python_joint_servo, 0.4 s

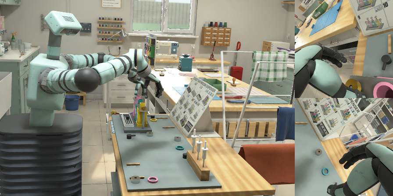R joints 77 87 -49 115 110 -80 54, 494 -263 275, 0 0 -100, 94 34 0, 45, tips 13 10 104, 20 68 105, 5 68 105. L joints 79 65 -67 113 97 -123 149, 521 255 153, 0 0 -100, -72 -70 0, 67, tips 17 1 105, 20 -78 105, 5 -78 105. Torso joints 248. Base. Camera 198 -1735 631, 18 95 -24, 98 -17 5
right.servo_j([1.352, 1.524, -0.863, 2.013, 1.921, -1.399, 0.941])
right.gripper.move(0.045)
right.move_thumb(0.013, 0.010, 0.104)
right.move_index(0.020, 0.068, 0.105)
right.move_middle(0.005, 0.068, 0.105)
left.servo_j([1.383, 1.140, -1.177, 1.967, 1.698, -2.144, 2.601])
left.gripper.move(0.067)
left.move_thumb(0.017, 0.001, 0.105)
left.move_index(0.020, -0.078, 0.105)
left.move_middle(0.005, -0.078, 0.105)
torso.move(0.248)
base.move(0.000, 0.000, 0.000)

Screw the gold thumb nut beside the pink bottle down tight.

right.servo_j([1.352, 1.522, -0.864, 2.011, 1.920, -1.400, 0.941])
left.servo_j([1.406, 1.141, -1.207, 2.029, 1.743, -2.180, 2.687])
left.gripper.move(0.066)
left.move_thumb(0.013, 0.000, 0.104)
left.move_middle(0.005, -0.078, 0.106)
